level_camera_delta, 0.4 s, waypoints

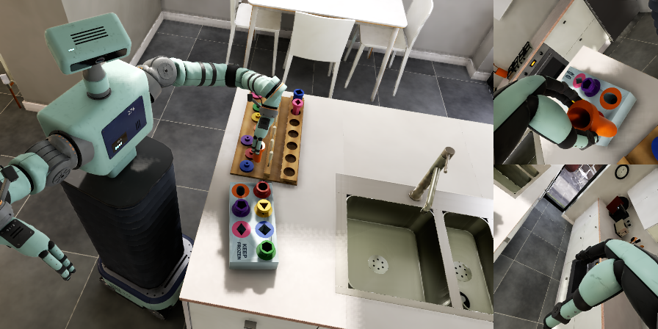R -317 656 290, 0 100 0, 89 0 -46, 81, tips 13 -10 103, 18 89 104, 3 90 105. L 110 945 860, 0 100 0, 25 0 97, 43, tips 13 -11 104, 20 -65 105, 5 -66 105. Base. Camera 1160, 6 77 63, 100 -8 0

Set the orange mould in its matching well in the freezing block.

R500500500500500500500 L461522434500529500486t501486498i499508499m500508498 B500500500
